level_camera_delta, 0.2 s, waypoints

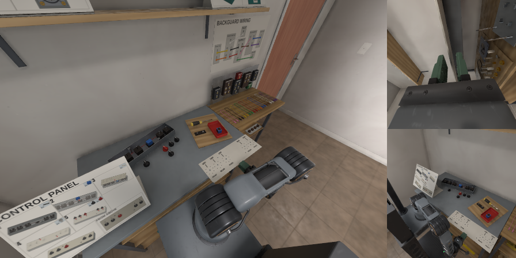R 313 751 427, -57 0 82, 1 100 1, 22. Base. Camera 750, 0 71 71, 100 0 0

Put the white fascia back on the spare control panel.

R492500511500500500500 B500500500
